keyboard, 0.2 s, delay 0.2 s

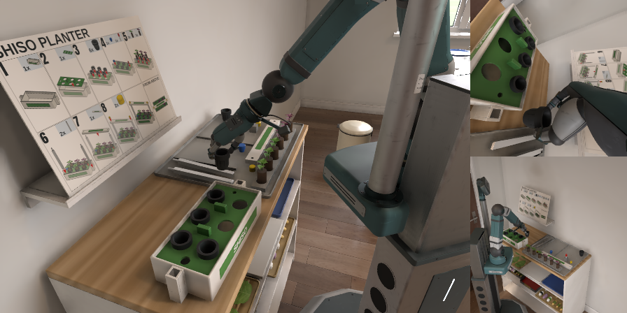R -51 416 732, -25 86 44, -87 0 -50, 26, tips 15 18 124, 15 74 125, 6 44 63. Base. Camera 1438, -2 51 86, 100 4 0

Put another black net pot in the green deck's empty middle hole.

> d3 s46 q5 x15
